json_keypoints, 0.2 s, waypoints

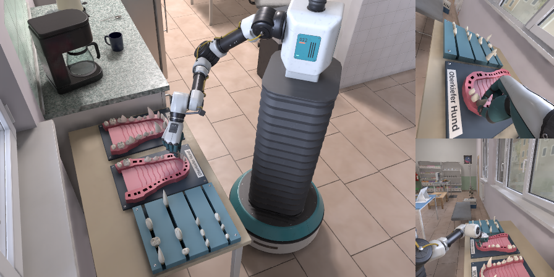R 409 -432 24, 8 4 -100, 100 3 8, 2, tips 15 34 124, 16 59 125, 7 43 68, -10 41 60, -22 41 54. Base. Camera 1384 38 1145, -68 -23 -69, -32 95 0
{"arm": {"points": [400.0, -436.5, 144.0, 398.4, -432.6, 23.6, 420.2, -431.8, 25.3], "thumb": [15.1, 34.5, 124.2], "index": [15.7, 59.3, 125.1], "middle": [6.7, 43.4, 67.6], "ring": [-10.0, 41.2, 59.9], "little": [-21.8, 40.7, 53.9]}, "base": [0.0, 0.0, 0.000]}

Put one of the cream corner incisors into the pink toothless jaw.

{"arm": {"points": [400.5, -436.3, 145.6, 397.0, -432.5, 25.0, 422.5, -431.6, 27.0], "thumb": [15.1, 31.5, 124.2], "index": [15.7, 63.3, 125.1], "middle": [6.7, 43.5, 66.2], "ring": [-10.1, 41.7, 59.5], "little": [-20.9, 40.8, 53.6]}, "base": [0.1, -0.1, 0.000]}
